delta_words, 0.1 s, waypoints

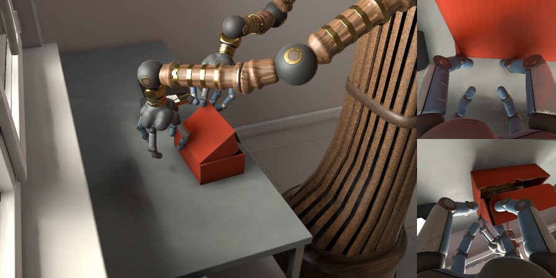R -2 739 1321, -33 80 -50, -27 -59 -76, 57, tips 0 -38 179, 38 0 179, 0 38 179, -39 0 179. L -144 821 1198, 7 98 18, 94 0 -35, 85, tips 0 52 179, 53 0 179, 0 -53 179, -52 0 179. Base. Camera 1675, 0 56 83, 100 0 0

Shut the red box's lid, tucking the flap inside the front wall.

R left 2 down 12 away 1 tipaway 2 cw 4 tipleft 3 close 2t500499500i500501500m501499499r500500500 L down 1 away 2 ccw 1 open 1t500500500i501500500m500500500r500500500 B500501500
